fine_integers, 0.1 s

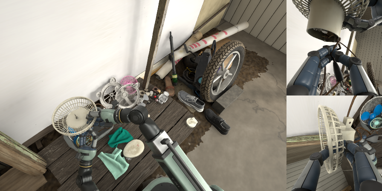R 640 -31 614, 70 55 -45, -34 -29 -89, 0, tips 0 7 138, 12 20 150, -12 19 150. L 649 -22 499, 59 -63 51, -79 -57 22, 0, tips 0 -3 141, 12 -1 145, -12 4 142. Camera 250 83 1340, 36 -43 -82, -68 -72 8
63971,-3072,61361,-18863,8952,-5717,0,0,746,13783,1152,2036,14997,-1151,1911,14994,64889,-2182,49921,11839,-3434,18510,0,0,-275,14077,1152,-51,14521,-1152,366,14230

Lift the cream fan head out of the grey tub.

63807,-3337,61469,-18923,8974,-5736,0,0,2394,12540,1151,-1821,12950,-1151,-1851,12941,64991,-1933,49543,11874,-3363,18495,0,0,-2634,12214,1151,2245,12910,-1152,2240,13032
